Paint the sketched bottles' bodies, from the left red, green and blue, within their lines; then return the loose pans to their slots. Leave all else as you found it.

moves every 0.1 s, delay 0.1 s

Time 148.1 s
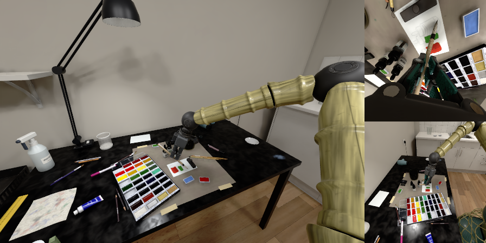C525 R489617395466594507479500402009e606513343

R500501506
R499500506
R498500504
R497500496
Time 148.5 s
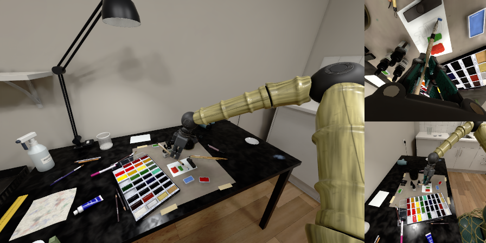C525 R489618397466594507479500402009e605514344

R496499488e500498498
R496499489
R496499496
R499500508
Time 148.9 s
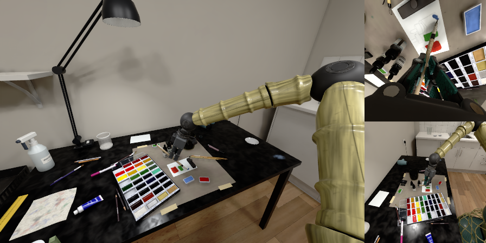C525 R487618394466594507478500402009e605513344

R502500516
R502500515
R499500507
R496500491
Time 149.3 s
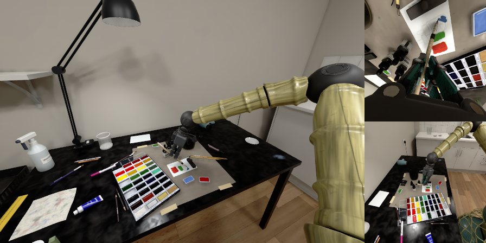C525 R488618399466594507479499402009e604515345

R494499480
R495499483
R496499495
R501501512
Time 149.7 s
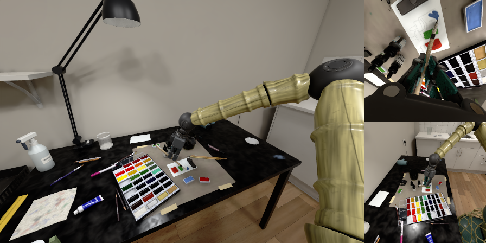C524 R486618394466594508478500402009e603512344

R504501524e502513508
R503500521
R499500508
R495499487
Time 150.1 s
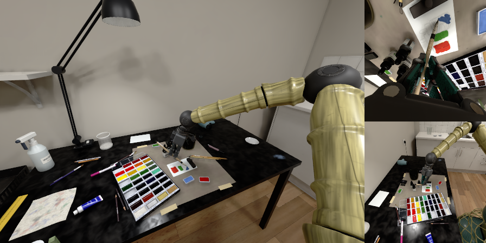C525 R487618401466594507479499402009e603515346

R492498473
R494499478
R496500493
R500501508
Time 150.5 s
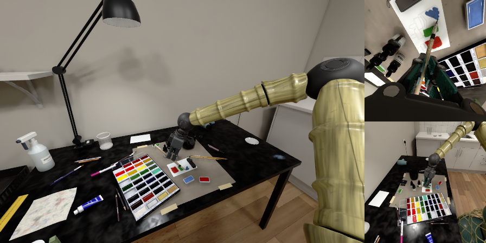C524 R484618394466594508478500402009e602511345

R503500517
R504499521
R503500520e502510506
R501500514
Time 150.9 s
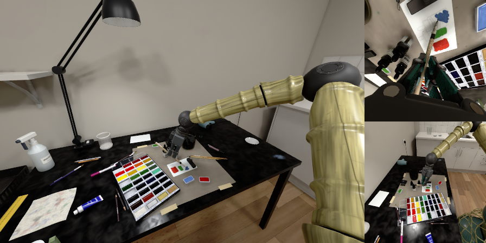C525 R485618401466594507479500402009e602514346

R499500505
R496499492
R494499482
R495499478
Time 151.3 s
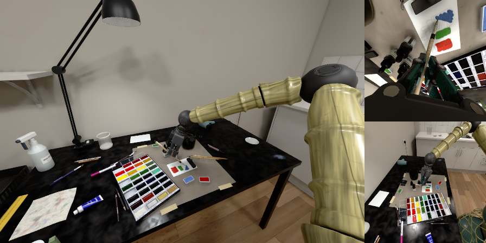C525 R485618401466594507479500402009e601515347

R496499478
R496500488
R497500501
R501500516
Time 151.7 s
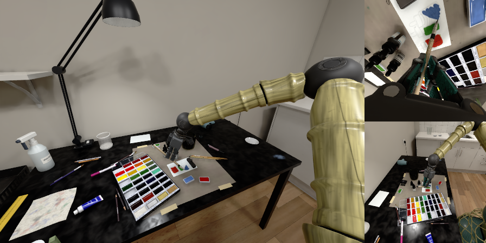C525 R483618394466594507478500402009e600511345

R504500526e502513508
R502500518
R498501503
R495498487
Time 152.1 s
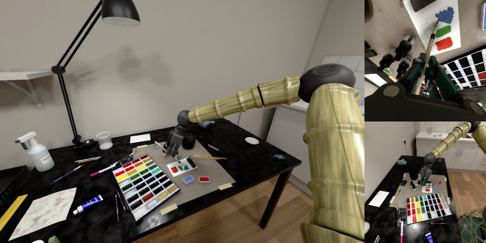C525 R484618401466594507479499402009e600515347

R494498479
R495499486
R497501499
R500501510
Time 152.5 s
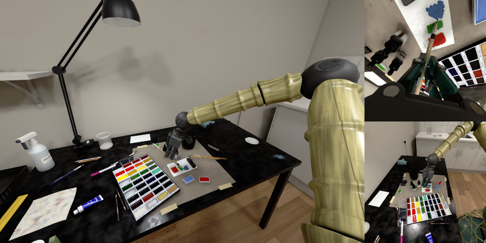C525 R482617396466594508478500402009e599512346

R503500516
R501499511
R497500502
R496499493
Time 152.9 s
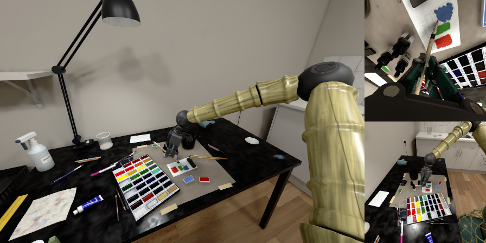C525 R482618401466594507479499402009e599514347

R496499488
R497499492
R497500500
R499501507e501506505
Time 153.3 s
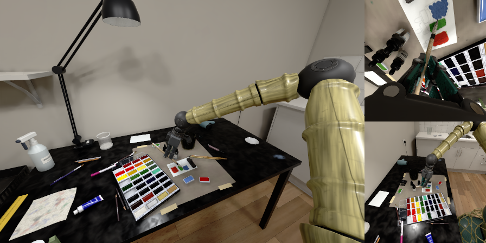C525 R481617398466594508479500402009e598512347

R501501509
R500499506
R497499501
R497499497
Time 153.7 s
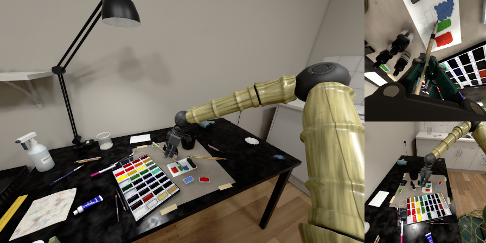C525 R481618401466594507478500402009e598514348

R498500496
R498500499
R498499502
R501496502
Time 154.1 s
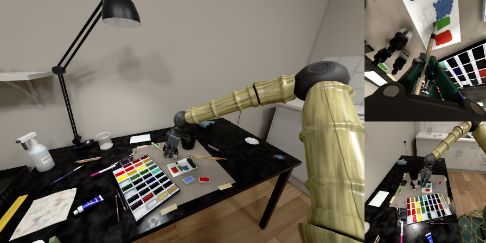C525 R480618400466594507479500402009e597513348

R504493500
R504494499
hold
hold
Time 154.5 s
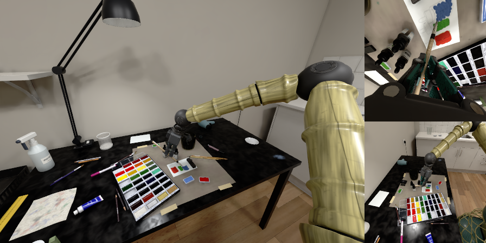C525 R481616400466594507478500402009e598513348

R503496495
R509492490
R514492484
R517496480e520499487
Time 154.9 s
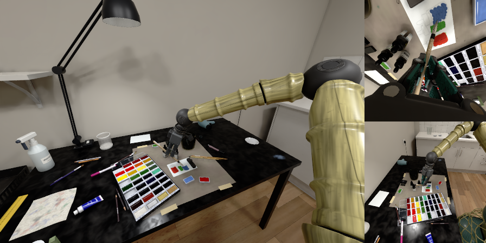C525 R483614397466594507478500402009e600512346

R514499483
R510501488
R506501493
R503500496
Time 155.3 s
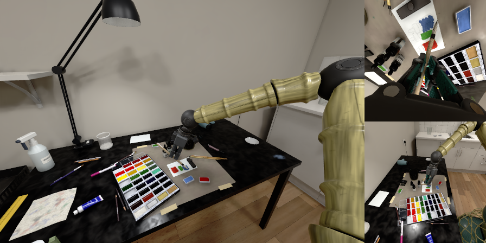C525 R489614391466594507478500402009e607511341

R502500498
R500500499
hold
hold
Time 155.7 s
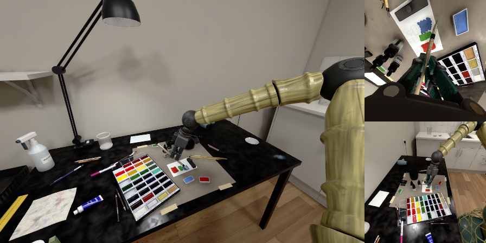C525 R490614390466594507479500402009e608511340

R501502506
R502504512
R502507515
R501508513
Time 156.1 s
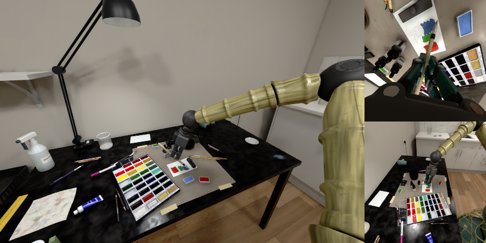C525 R490615394466594507479500402009e608512341

R499506508
R497504502
R496503497
R495502495
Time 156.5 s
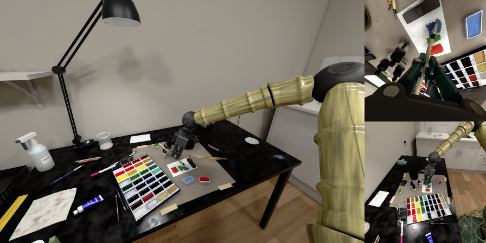C525 R490618396466594507479500402009e606514343

R495500494
R494500493e498500501
R492500495
R490500498
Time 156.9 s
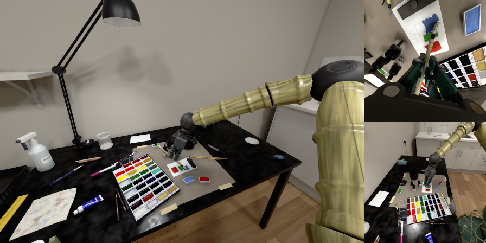C525 R487618394466594507478500402009e605513344

R489499499
R490499500
R492499504
R493500509
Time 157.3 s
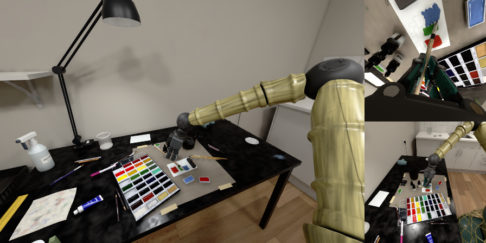C525 R483618394466594507479500402009e601512345

R493500512
R493500512
R493500512
R493499511
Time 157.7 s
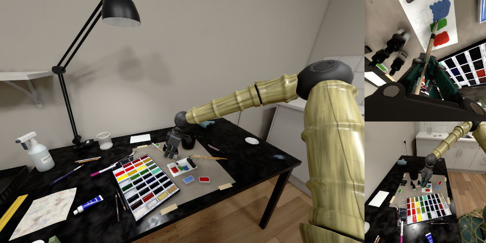C525 R480618399466594507479500402009e598513347

R496499507
R501498503
R504496499
R506494498
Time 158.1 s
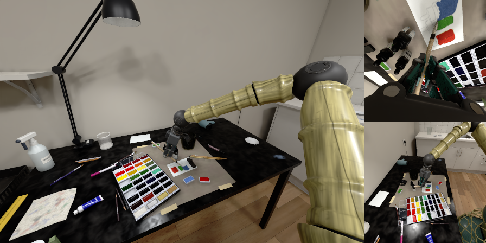C525 R480617401466594507478500402009e596513349

R507492497e511502496
R509492496e513502495
R515496493
R520501490
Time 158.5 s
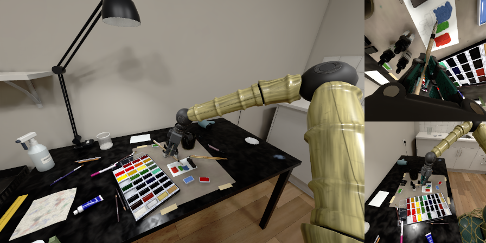C525 R483615400466594507479500402009e600513347

R518505490
R513506493
R506506496
R499505500
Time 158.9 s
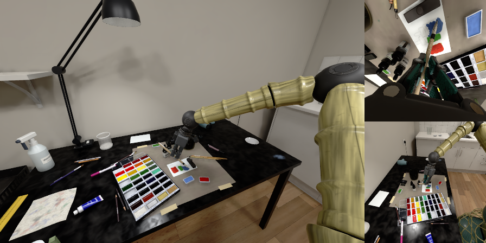C525 R490617396466594507478500402009e607514343

R495503505
R493502510
R493500512
R493500512
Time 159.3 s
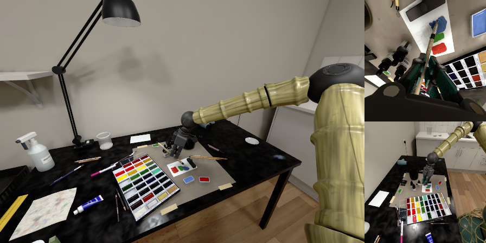C525 R488618399466594507479500402009e605514345

R493500513
R494500511
R495499504
R496499496e499501501
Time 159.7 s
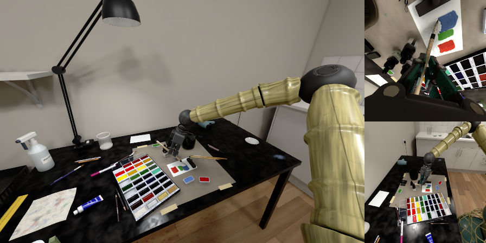C525 R486618404466594507479499402009e601515347

R495499493
R494500493
R491500495
R490500496
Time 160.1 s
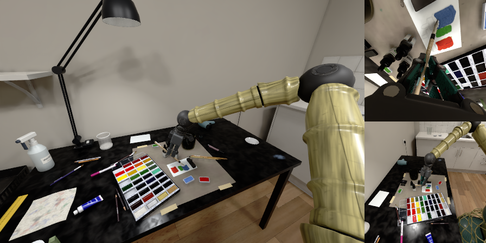C525 R483618402466594507479500402009e600515348

R491500498
R492500500
R494499502
R496499502
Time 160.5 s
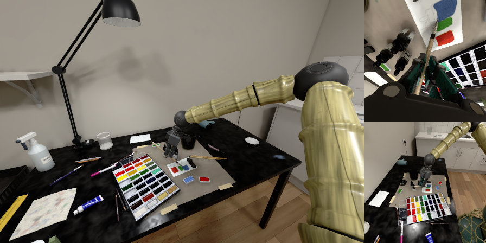C525 R480618401466594507478500402009e597514349

R498499500
R500499498
R503496497
R504494498
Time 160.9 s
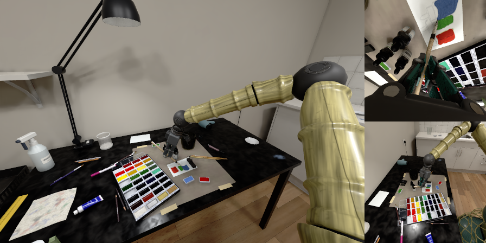C525 R479618401466594507478500402009e596513349

R503495499
hold
hold
R500491501
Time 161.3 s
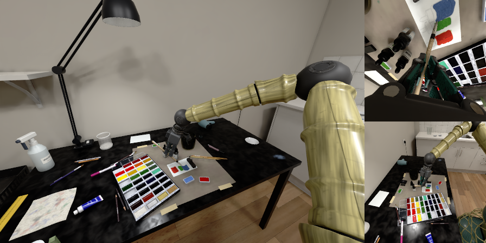C525 R480616401466594507478500402009e597513348

R502480504
R505469511500500501500e511500495
R507463519e513503495
R510461528501499502500
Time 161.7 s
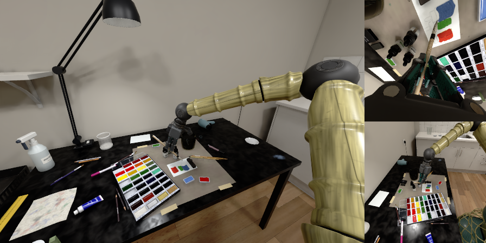C525 R481609403466594507478500402009e600512346

R512462533501500503500
R513465537501500503500
R514470541501500503500
R515476544501500504500
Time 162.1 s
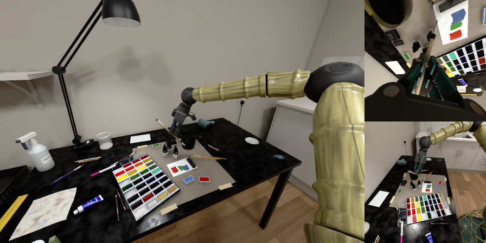C525 R487591419462592508479500402009e604514345

R517481546501500504500e502515509
R517492545502501504500e501518512
R515505542502501503500
R512520534501500503500
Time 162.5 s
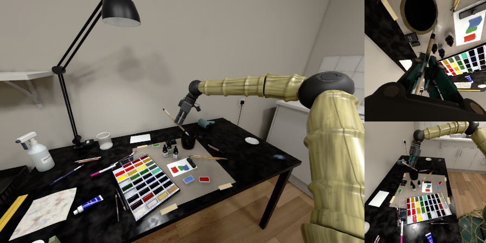C525 R495585438457590509479499402009e604520349

R509530524501500502500
R505534514
R502530505
R499519495
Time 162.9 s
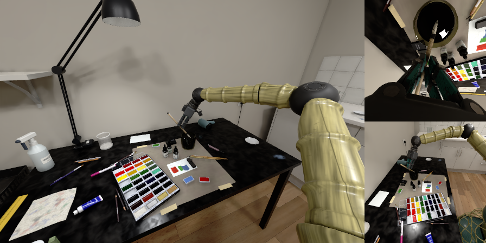C525 R498598448454589509479500402009e603528354

R498508492
R500501502e501505502
R502500513
R501501504
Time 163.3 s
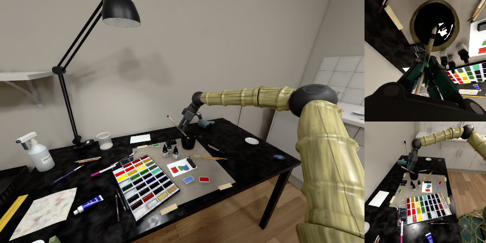C525 R498601448455589510479500402009e604530355

R498500489
R499498495
R501499509
R499502504
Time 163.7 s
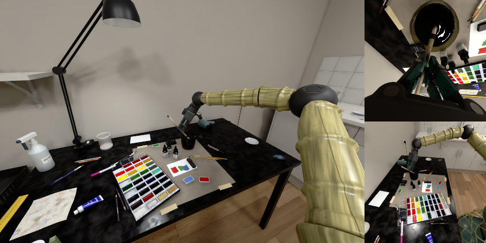C524 R498601448455589510479500402009e604530355

R497501490
R499497495
R502497509
R500501504
